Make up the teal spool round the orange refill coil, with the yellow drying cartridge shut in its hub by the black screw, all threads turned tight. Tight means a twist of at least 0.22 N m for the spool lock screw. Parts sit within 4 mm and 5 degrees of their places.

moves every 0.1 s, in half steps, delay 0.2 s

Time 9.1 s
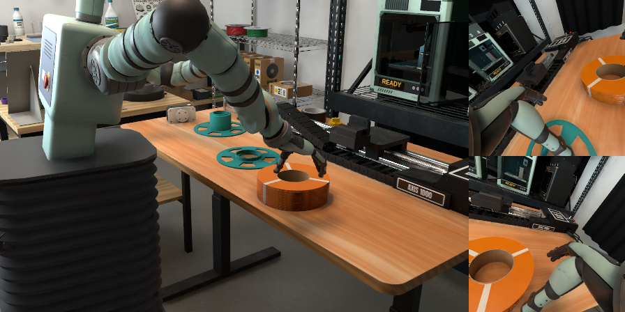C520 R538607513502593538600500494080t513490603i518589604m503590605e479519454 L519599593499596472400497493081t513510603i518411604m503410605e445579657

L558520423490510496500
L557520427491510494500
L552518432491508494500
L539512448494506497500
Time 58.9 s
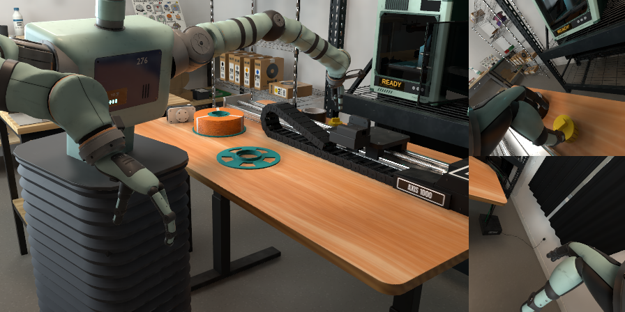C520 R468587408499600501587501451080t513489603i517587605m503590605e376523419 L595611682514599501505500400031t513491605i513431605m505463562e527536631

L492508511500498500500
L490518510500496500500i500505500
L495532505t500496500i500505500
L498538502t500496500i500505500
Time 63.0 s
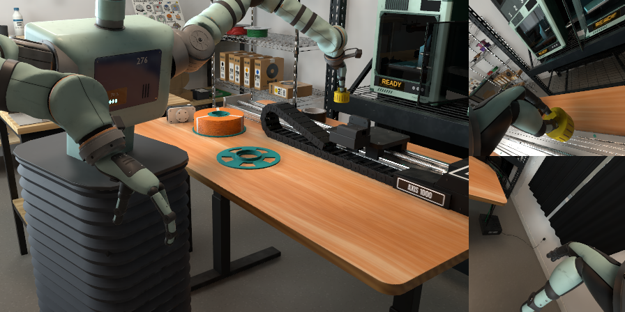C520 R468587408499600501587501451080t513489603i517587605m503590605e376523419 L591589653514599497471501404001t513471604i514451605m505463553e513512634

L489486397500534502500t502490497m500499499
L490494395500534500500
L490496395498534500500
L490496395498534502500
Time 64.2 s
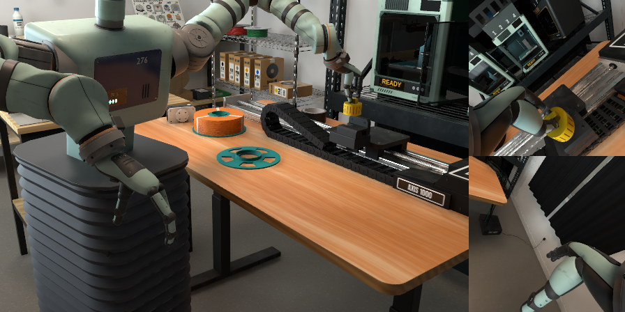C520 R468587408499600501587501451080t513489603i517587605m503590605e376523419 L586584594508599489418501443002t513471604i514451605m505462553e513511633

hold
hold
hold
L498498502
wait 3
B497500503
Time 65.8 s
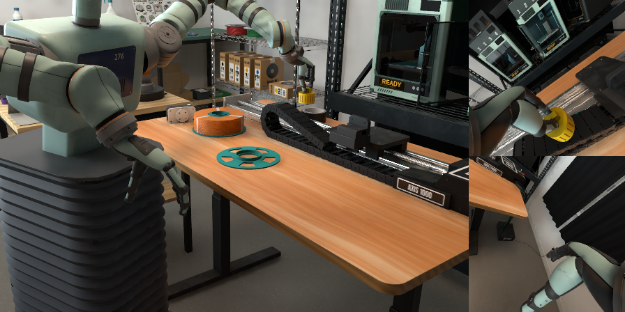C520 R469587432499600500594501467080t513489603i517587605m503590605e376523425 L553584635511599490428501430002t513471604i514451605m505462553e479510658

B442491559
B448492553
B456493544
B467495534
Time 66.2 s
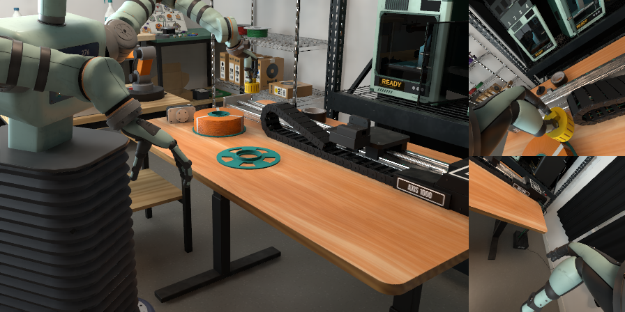C520 R467587456499600500599501485080t513489603i517587605m503590605e377523432 L511584672512599492443501418002t513471604i514451605m505462553e435511680

B478497523
hold
hold
hold
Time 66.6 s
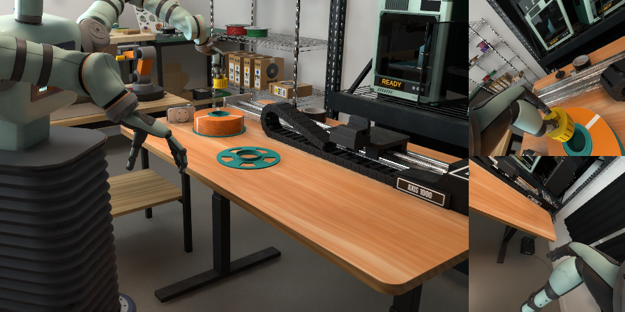C520 R464587468499600500600501495080t513489603i517587605m503590605e377523437 L488584686513599494450501413002t513471604i514451605m505462553e407511690

hold
hold
hold
hold
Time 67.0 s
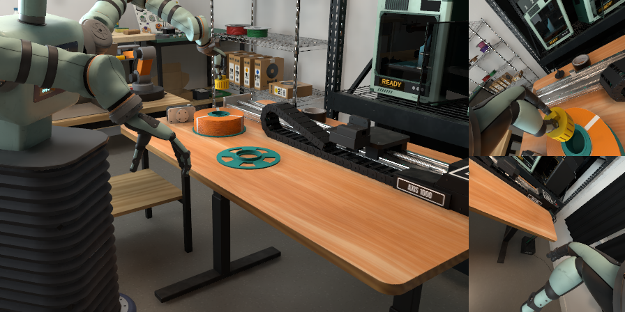C520 R465588468499600500600501494080t513489603i517587605m503590605e377523437 L490585686512599494450501413002t513471604i514451605m505462553e406511690

hold
hold
hold
L494514501
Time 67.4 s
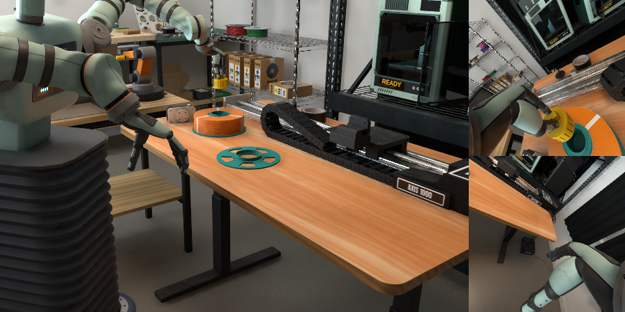C520 R464587468499600500600501494080t513489603i517587605m503590605e377523437 L489584686513599494450501413002t513471604i514451605m505462553e406511690

L491536503500498500500
L493556505
L493566505500498500500
L493556505500498500500
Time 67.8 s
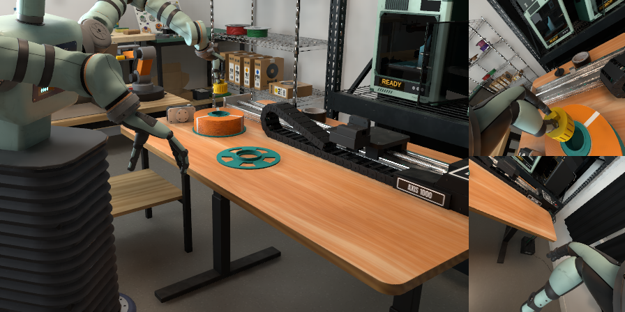C520 R464587468499600500600501494080t513489603i517587605m503590605e377523437 L489590686513599494451501413002t513471604i514451605m505462553e408512690

L493538503
L496516501
L496500499
hold
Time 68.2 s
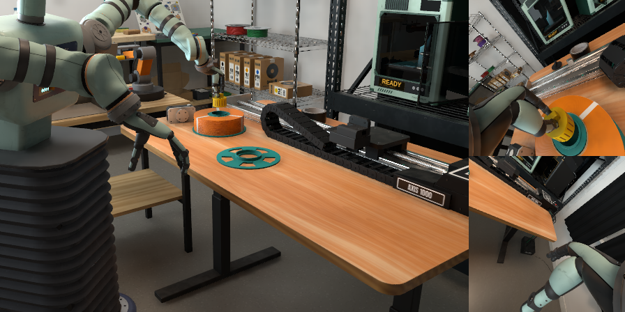C520 R465587468499600500600501494080t513489603i517587605m503590605e377523437 L488602687512599494452500412002t513471604i514451605m505462553e412517691

hold
L496502499507498497500
L494506497513498494500
L493510493522500492500
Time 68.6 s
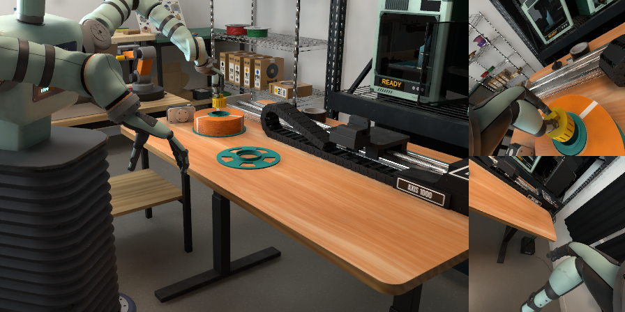C520 R464587468499600500600501494080t513489603i517587605m503590605e377523437 L488602687513599495452502412002t513471604i514451605m505462553e412517691

L492514490526500488500
L493512493522500488500
L495508495515500493500
L495508495509500497500
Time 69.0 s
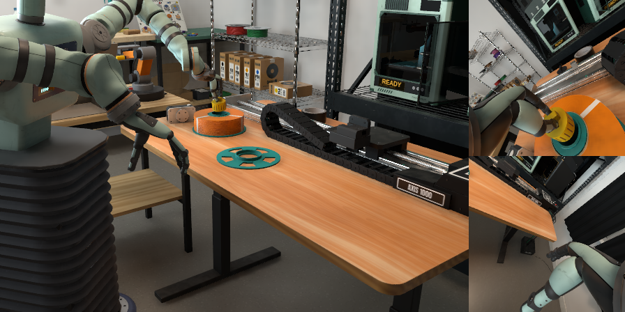C520 R464587468499600500600501494080t513489603i517587605m503590605e377523437 L487606686521597512453521414002t513471604i514451605m505462553e416522692

L495510495
L495506495498500500500
L496500497496500501500
L498500502489500506500
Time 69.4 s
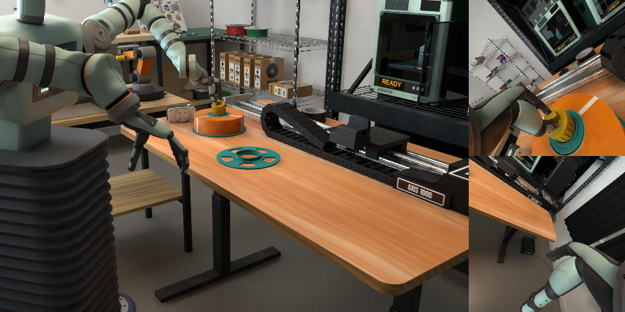C520 R464587468499600500600501494080t513489603i517587605m503590605e377523437 L486608685522596516453525415002t513471604i514451605m505462553e418525692

L501500508482500509500
L504500511478500512500
L506504511478500512500
L505510509486500508500
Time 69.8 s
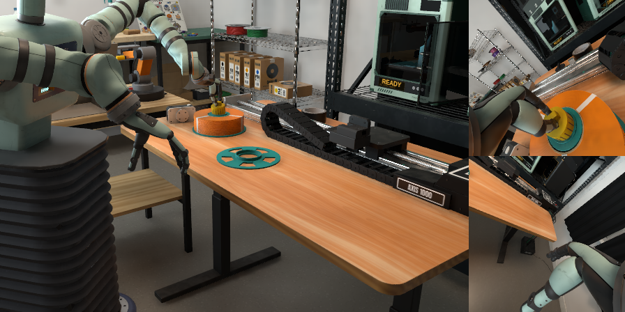C520 R464587468499600500600501494080t513489603i517587605m503590605e377523437 L486609686517598506453513413002t513471604i514451605m505462553e417523692

L501520506493500503500
L499530504
L498534500
L498532500
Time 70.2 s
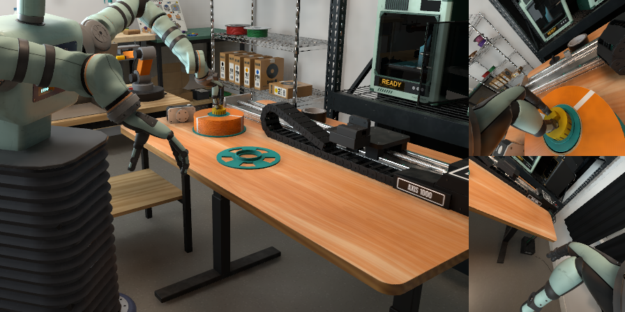C520 R464587468499600500600501494080t513489603i517587605m503590605e377523437 L487615688512599496452502412002t513471604i514451605m505462553e417525692

L498530500
L496524499
L496518499
hold
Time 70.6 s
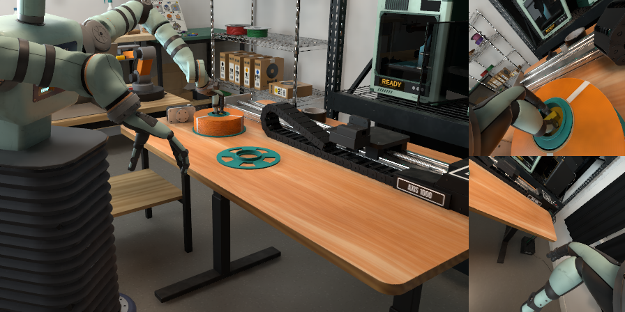C520 R464587468499600500600501494080t513489603i517587605m503590605e377523437 L487621687512599496452502412002t513471604i514451605m505462553e419529692

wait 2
Lt501495498i501506498
Lt500501500i500501500
L498494500i500499500
Lt500502500i500499500
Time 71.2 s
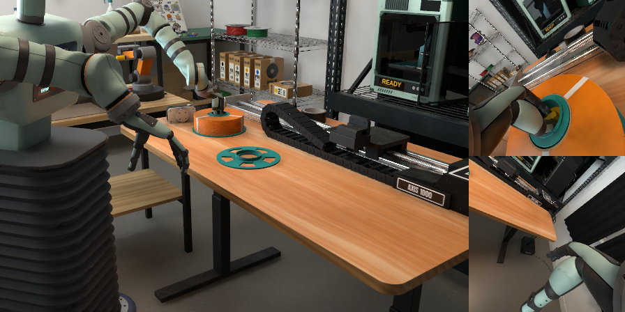C520 R464587468499600500600501494080t513489603i517587605m503590605e377523437 L487623688512599496452502412002t513471604i513451605m505462553e420530693

L498494498t500502500i500498500
L498492498t500504500i500497500
L498484500t500505500i500496499
L498476500t500506500
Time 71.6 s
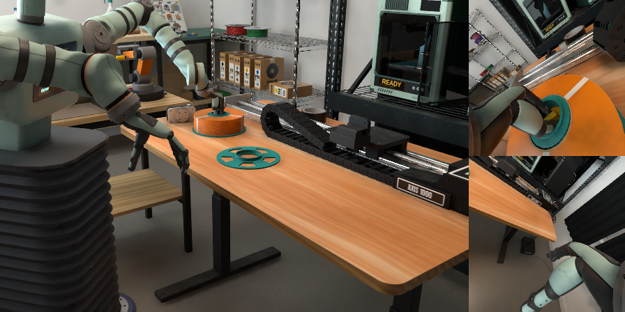C520 R464587468499600500600501494080t513489603i517587605m503590605e377523437 L487623688512599496452502412004t514472604i513449606m505462553e420530693

L496462499t500506500i499496500
L498450500t500502500i499497500m500500501
L498440500t500499500i500499500m500501504
L498436500t499498500i500501500m500500505
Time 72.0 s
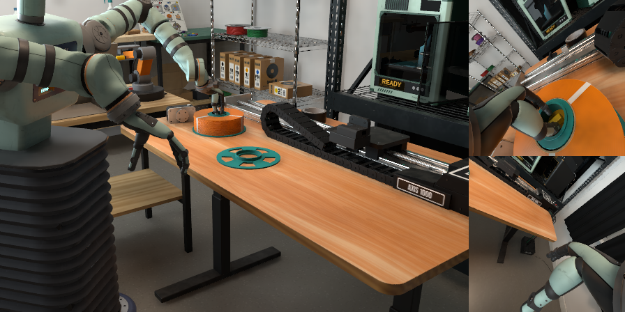C520 R464587468499600500600501494080t513489603i517587605m503590605e377523437 L487618687512599496452503412011t513477604i513446605m505462553e418527692

L498448500m500502505
L498464500m500501505
L498480500
Lm500500504
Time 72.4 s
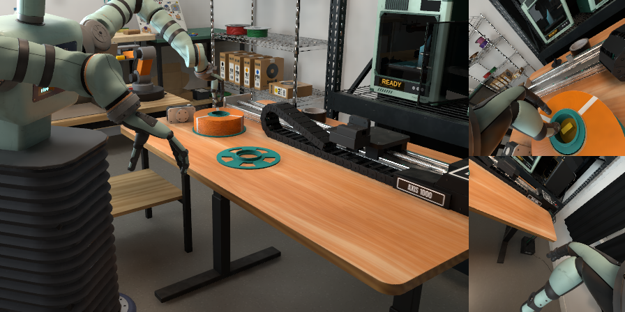C520 R464587468499600500600501494080t513489603i517587605m503590605e377523437 L487606687512599497452503412010t513476604i513445605m505463557e414519691

Lm500500502
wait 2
Lt500504501i500495501m499500504
Lt500514502i500486502m499497517
Lt500525501i502474501m498479536
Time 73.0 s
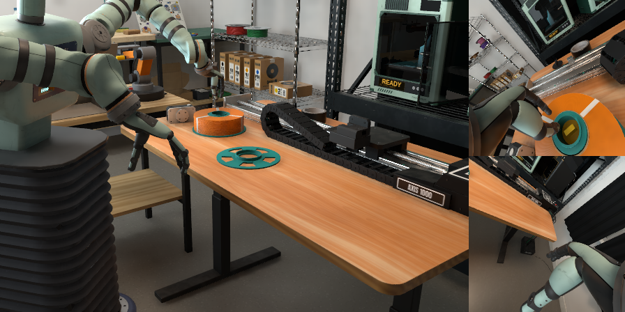C520 R464587468499600500600501494080t513489603i517587605m503590605e377523437 L487604687512599497452503412009t513476604i513446605m506464562e413518691

Lt500529499i502474499m498459538
Lt500523497i504479497m499451526
Li504489497m500464509
Lm500481501
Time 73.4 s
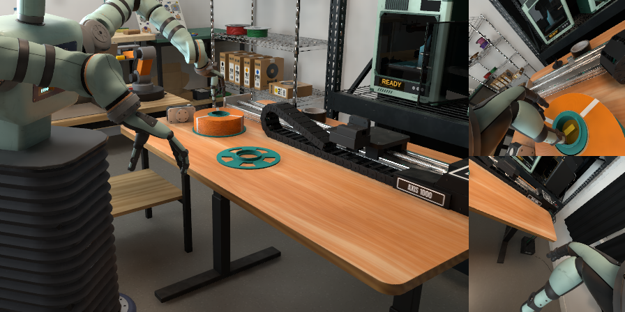C520 R464587468499600500600501494080t513489603i517587605m503590605e377523437 L487604687512599497452503412061t512502605i515419606m503438602e413518691

Lm500493499
Li500499500
hold
hold
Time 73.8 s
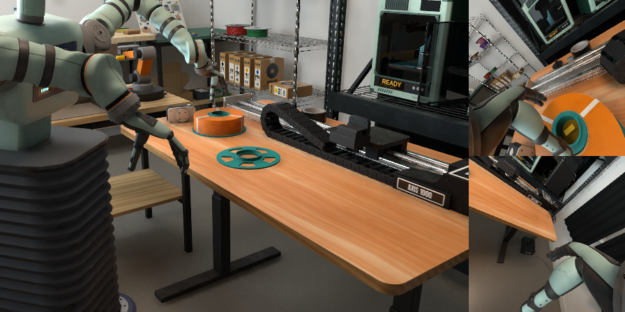C520 R464587468499600500600501494080t513489603i517587605m503590605e377523437 L487604687512599497452503412081t512510603i518411604m503411606e413518691

hold
L505500483500502500500
L510504463500504502500
L518506442502506502500
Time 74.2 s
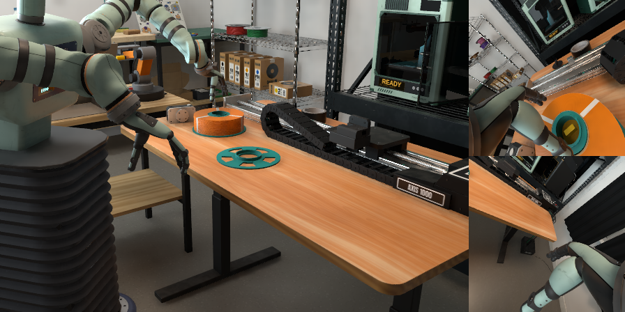C520 R464587468499600500600501494080t513489603i517587605m503590605e377523437 L487604687512599497452503412081t512511603i518411604m503411605e413518691

L523510425502508502500
L527512413502508502500
L528512409501508504500
L528512409501508504500e565558479
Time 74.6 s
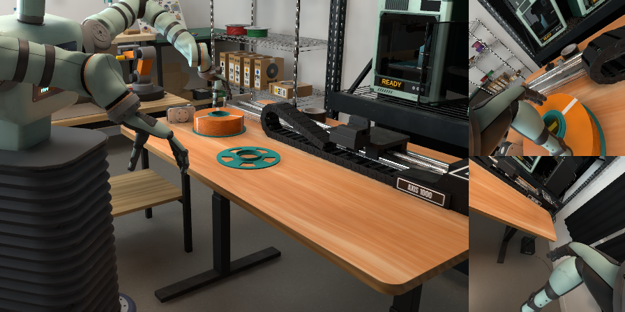C520 R464587468499600500600501494080t513489603i517587605m503590605e377523437 L491606675510599497448502415081t512511603i518411604m503411605e419526692

L528512407502510502500e566560471
L530512408502510502500e567558463
L528514409501508504500e564554458
L528512409502510502500
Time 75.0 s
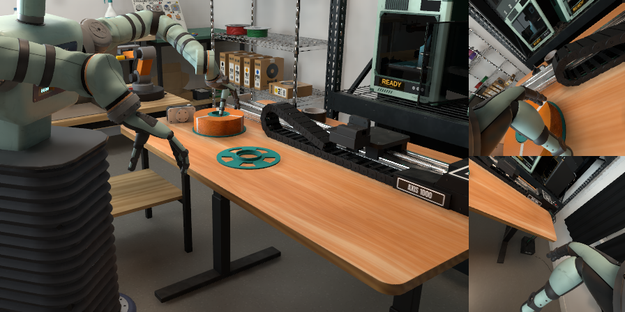C520 R464587468499600500600501494080t513489603i517587605m503590605e377523437 L498609655507600498443502418081t512511603i518411604m503411605e433539688

L528512409502510502500
L528514409502508502500
L528512409502508502500
L527510415502510502500
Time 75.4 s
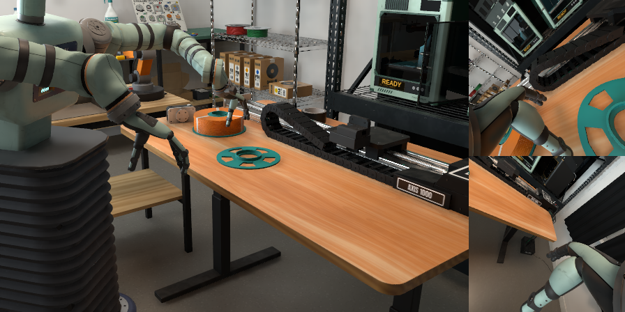C520 R464587468499600500600501494080t513489603i517587605m503590605e377523437 L505613634503600499437501422081t512511603i518411604m503411605e447550677

L523510423500508502500
L516508442500506502500
L511504461
L503500482
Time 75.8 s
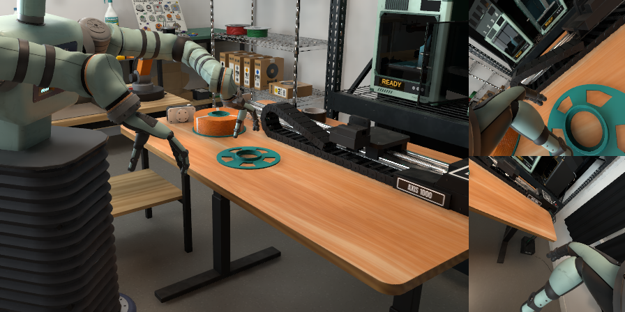C520 R464587467499600500600501494080t513489603i517587605m503590605e377523437 L511616615500600500432500426081t512511603i518411604m503411605e457558662

hold
L498496502
hold
L498498502500502500500
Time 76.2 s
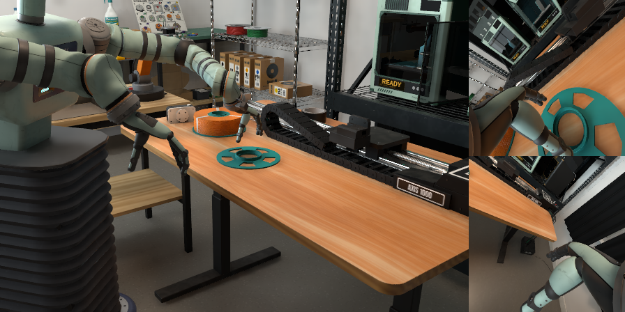C520 R464587467499600500600501494080t513489603i517587605m503590605e377523437 L513617610500600500431500427081t512511603i518411604m503411605e460560657

hold
L498508502
L498526502
L498544502
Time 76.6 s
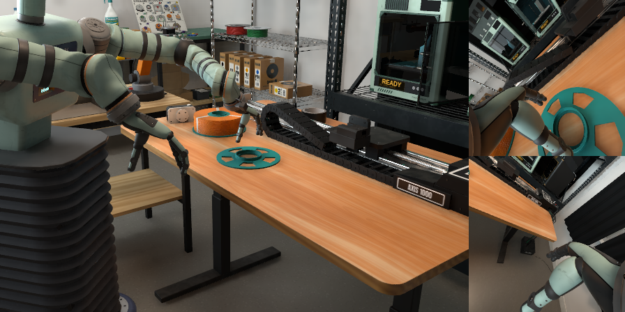C520 R464587467499600500600501494080t513489603i517587605m503590605e377523437 L513617610500600500431500428081t512511603i518411604m503411605e460560658

L498552502
L498546502
L498536502
L498520502
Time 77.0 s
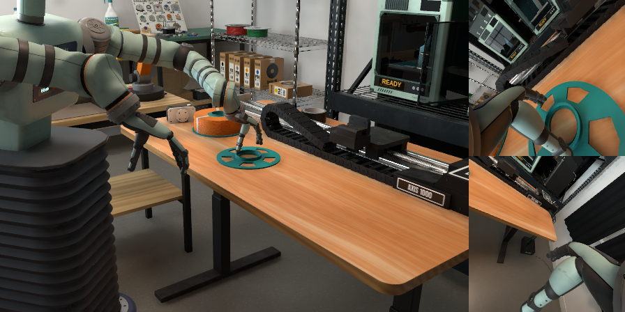C520 R464587467499600500600501494080t513489603i517587605m503590605e377523437 L513628610500600500431500428081t512511603i518411604m503411605e459566656

hold
hold
Lt500493501i500503501m500503500
Li500505501m500506500
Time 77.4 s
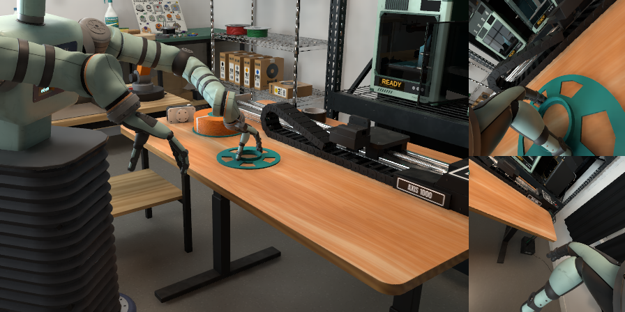C520 R464587467499600500600501494080t513489603i517587605m503590605e377523437 L512632610500600500431500428081t512511603i518411604m503410605e458568655

Li500506501
Lt500498501i500505501m500506501
Lt500486502i500507502m500504501
L498500500t501475502i500512503m500507501
Lt501471502i500515503m500509501
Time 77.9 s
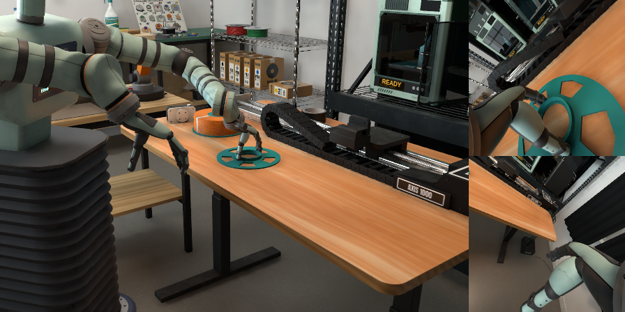C520 R464587467499600500600501494080t513489603i517587605m503590605e377523437 L512632610500600500431500428081t512507604i518415605m503413605e458568655

Lt501473501i500516503m501511501
Lt501472501i499518503
Lt502468500i499521503m501513501
Lt502466499i499522502m500514500
Lt502465499i499522502
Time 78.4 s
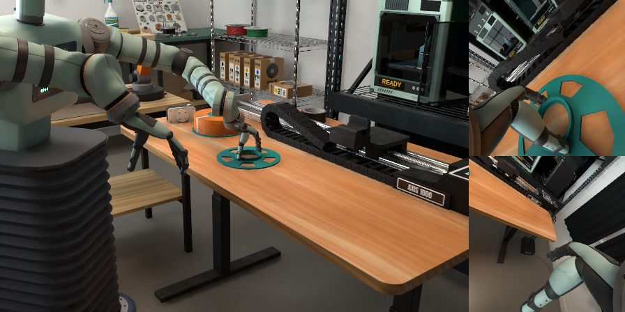C520 R464587467499600500600501494080t513489603i517587605m503590605e377523437 L512632610500600500431500428078t512505604i518415606m503412605e458568655

Lm501515500
hold
Lt502467500m501514501
L499498504t502468500i500520503
L499480504
L496460510
L486446534t502466499i499521502
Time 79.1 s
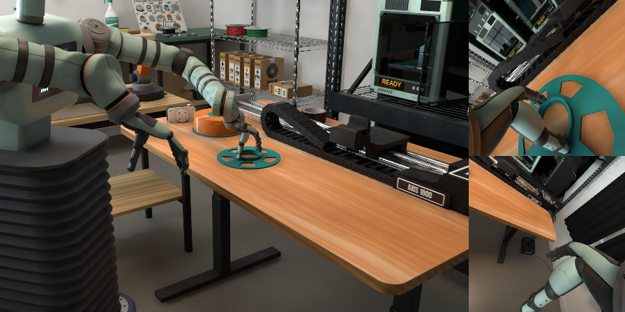C520 R464587467499600500600501494080t513489603i517587605m503590605e377523437 L512631610500600500431500428078t512504604i518415606m503412605e458568655

L477442563
L472446582
L470454590
L470458594
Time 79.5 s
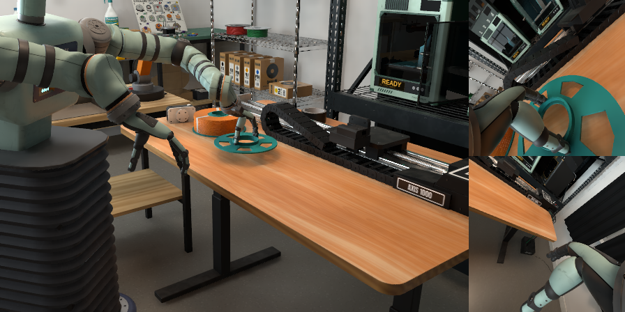C520 R464587467499600501600501494080t513489603i517587605m503590605e377523437 L509620620500600500431500428078t512504604i518416606m503412606e456561664

L469462596
L467472596
L467480598
L467486600
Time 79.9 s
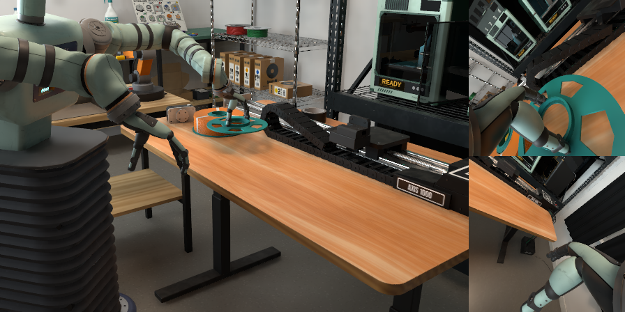C520 R464587468499600500600501494080t513489603i517587605m503590605e377523437 L503612641500600500431500428078t512504604i518415605m503412606e444549680

L467492600
L467496600
L465496599
L467496596
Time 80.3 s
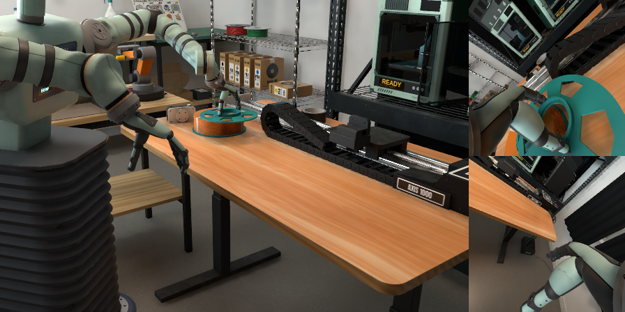C520 R464587468499600500600501494080t513489603i517587605m503590605e377523437 L496611663500600500430500428078t512504604i518415605m503412606e429536690

L471496588
L476496567
L482496544
L490496523
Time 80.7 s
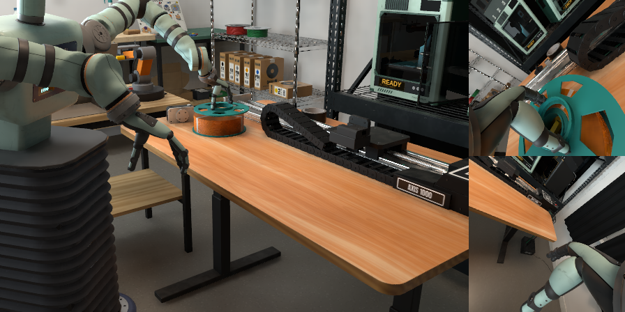C520 R464587468499600500600501494080t513489603i517587605m503590605e377523437 L489611684500600500430500428078t512504604i518415605m503412606e416522692

hold
hold
hold
L498498500
L496502499
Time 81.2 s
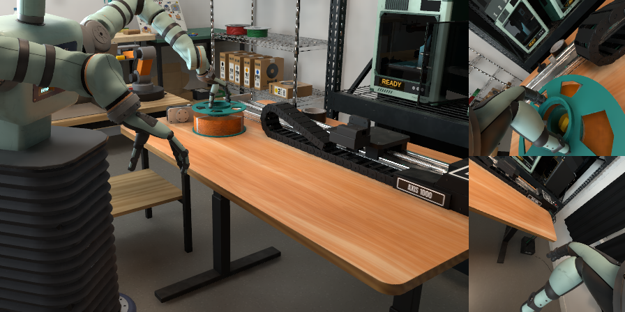C520 R464587468499600500600501494080t513489603i517587605m503590605e377523437 L488611687500600500431500428078t512504604i518415605m503412606e415521692

L496506499502500500500
L496508499
L496506501
L496506501
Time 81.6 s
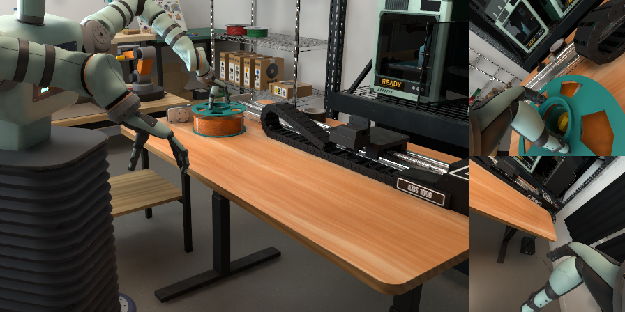C520 R464587468499600500600501494080t513489603i517587605m503590605e377523437 L487612687500600501431500428078t512504604i518415605m503412606e416522692

L496508499t503467499i499522502
L496508499
L496506499
L498506500
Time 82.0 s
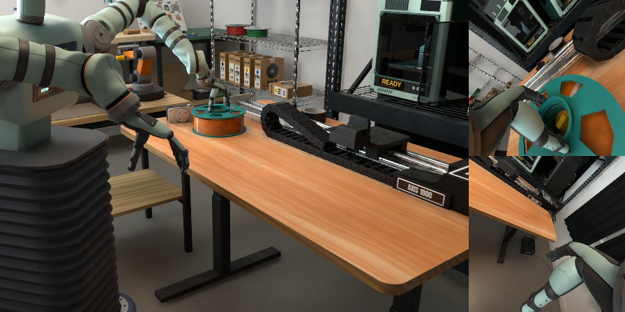C520 R464587468499600500600501494080t513489603i517587605m503590605e377523437 L487615688500600501431501428078t513504604i518416606m503412606e417524692

hold
Lt501468500i499520502m500513500
hold
hold
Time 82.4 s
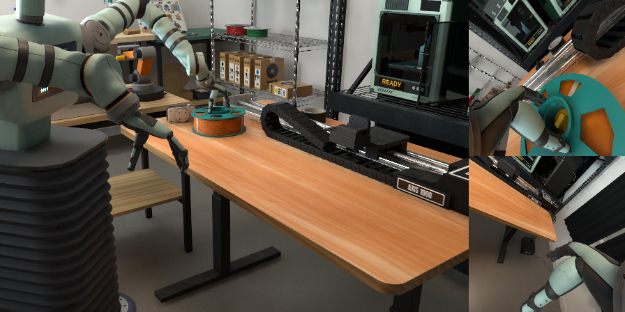C520 R464587467499600500600501494080t513489603i517587605m503590605e377523437 L487616688500600501431501428078t513504604i517416605m503412605e417524692

L498490500500500500500
L498480500t501469500
L498476500i500519502
L496476499
L498484500m501512500
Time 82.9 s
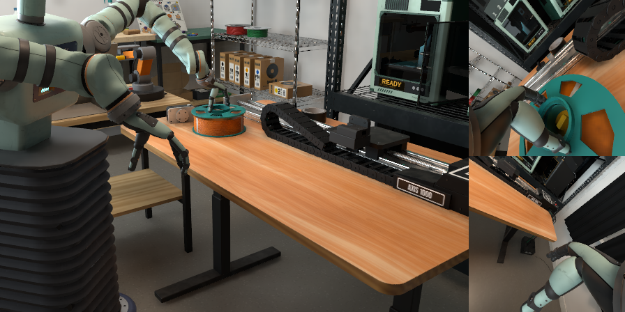C520 R465587468499600500600501494080t513489603i517587605m503590605e377523437 L487614688500600501431501428078t513505604i517416605m503413605e416523692

hold
hold
Lt500470500
L498500500
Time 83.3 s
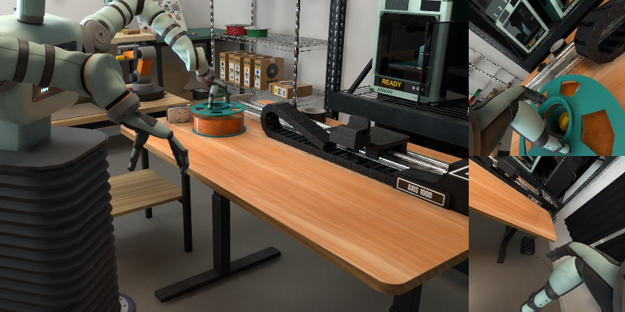C520 R464587468499600500600501494080t513489603i517587605m503590605e377523437 L487612687500600501431501428078t513505604i518416605m503412605e416522692

L500504500502500500500
L502506502
L502508502
L498508500t501471501i499518503
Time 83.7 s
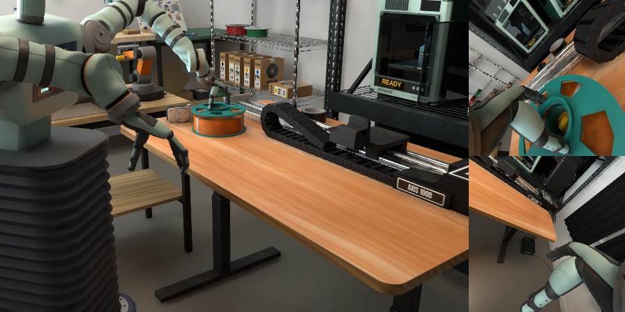C520 R464587468499600500600501494080t513489603i517587605m503590605e377523437 L487613688500600502431501428078t512505604i518416606m503412605e416522692

L498506500
L498506500
L498504500t502467499i499522502m501512500
L498502500
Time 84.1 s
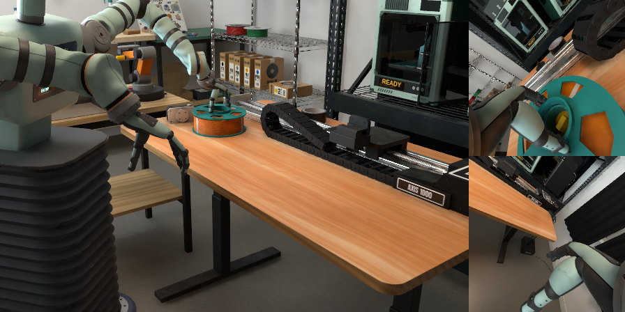C520 R464587468499600500600501494080t513489603i517587605m503590605e377523437 L488615688499600502431501428077t512504604i518415605m503415605e417524692

Lt502469500m501510501
Lt502471500i499520502m500509500
Lt502473501i499518503m500508501
L498504500t502475501i499517503
L498506500t502476501m501507501
L498510500
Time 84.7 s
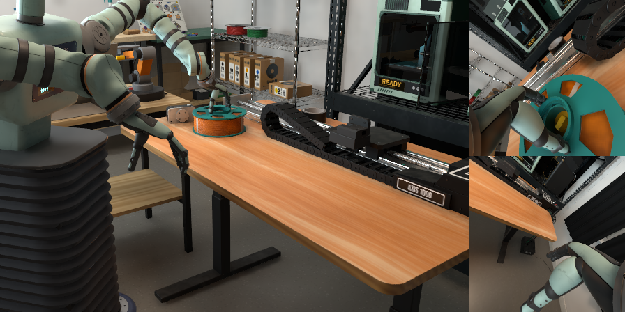C520 R464587467499600500600501494080t513489603i517587605m503590605e377523437 L488616688500600502431501428077t512504604i518415605m503415605e417525692

Lt502474501i499519503m501508501
Lt503473501i499520503
hold
hold
L498500500
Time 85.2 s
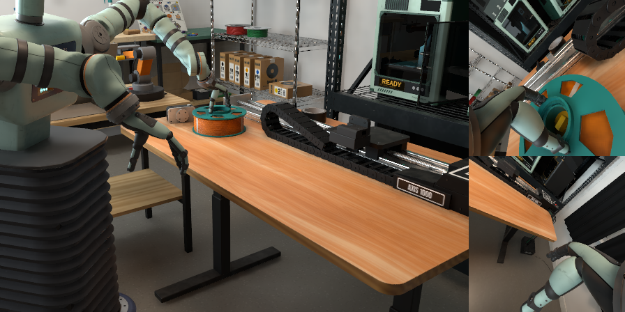C520 R464587467499600501600501494080t513489603i517587605m503590605e377523437 L488616688500600502431501428077t512504604i518415605m503415605e418525692

L498490500
L498482500t503472500i498521502m500509500
L496478499t502470500i498522502
L496484499m500509500
Lt501471500i499520502
